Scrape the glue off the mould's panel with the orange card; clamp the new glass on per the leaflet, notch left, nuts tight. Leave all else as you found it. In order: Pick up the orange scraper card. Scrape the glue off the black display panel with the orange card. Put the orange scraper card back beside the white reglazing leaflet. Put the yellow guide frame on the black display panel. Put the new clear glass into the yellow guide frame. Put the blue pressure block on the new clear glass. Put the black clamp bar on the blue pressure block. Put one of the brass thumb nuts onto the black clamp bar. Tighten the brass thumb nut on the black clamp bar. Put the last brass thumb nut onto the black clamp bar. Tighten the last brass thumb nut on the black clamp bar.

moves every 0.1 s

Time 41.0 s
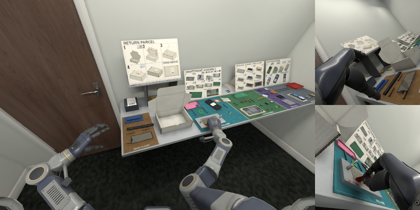C540 R597654381522572566494434575000t516541623i518550625m506545563r490543556l478541551e536628274 L430622329551557564465582455096t515512623i521394624m504394625r487393622l472396602e452637247 E500540

R500503499
Rt506517493
hold
hold
R498502509
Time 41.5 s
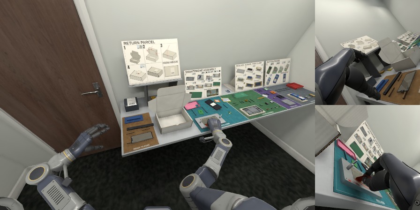C540 R597655381523572566494434574000t516541623i518551625m506545563r490543556l478541551e536628274 L430622329551557564465582455096t515512623i521394624m504394625r487393622l472396602e452637247 E500540

R495502519
R493502525
R492502527
R493502522
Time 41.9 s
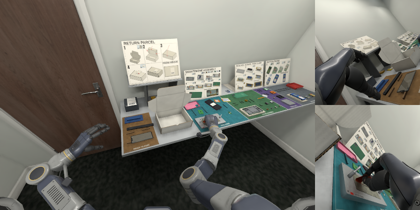C540 R595654391523572566494434575000t516541623i518551625m506545563r490543556l478541551e537624281 L430622329551557564465582455096t515512623i521394624m504394625r487393622l472396602e452637248 E500540

R495502513
R499502498
R503502485
R506502476e497508486
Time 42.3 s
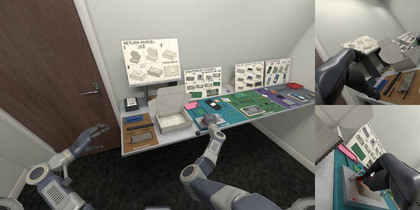C540 R594655391523572566494434575000t516541623i518551625m506545563r490543556l478541551e537625280 L430622329551557564465582455096t515512623i521394624m504394625r487393622l472396602e452637247 E500540

R508501473e497509484
R507500476e499508486
R505500485
R500500501
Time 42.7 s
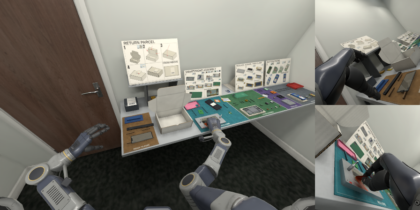C540 R597655382522572566494434575000t517541623i518550625m506545563r490543556l478541551e536628275 L430621329551557564465582455096t515512623i521394624m504394625r487393622l472396602e452637247 E500540

R496501514
R493501523
R492501526
R493502522
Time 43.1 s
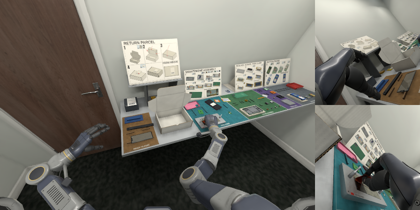C540 R595654390523572566494434575000t516541623i518551625m506545563r490543556l478541551e537624281 L430621329551557564465582455096t515512623i521394624m504394625r487393622l472396602e452637248 E500540

R496502514
R500502498
R504502484
R507502476e497508485
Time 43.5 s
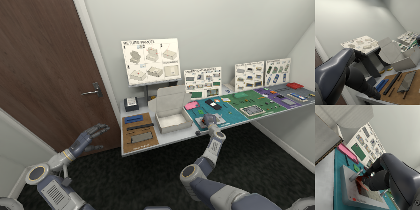C540 R594655390523572565494434575000t517541623i518551625m506545563r490543556l478541551e537625280 L430622329551557564465582455096t515512623i521394624m504394625r487393622l472396602e452637247 E500540

R508500473e497508484
R506500477
R504500485
R501500501
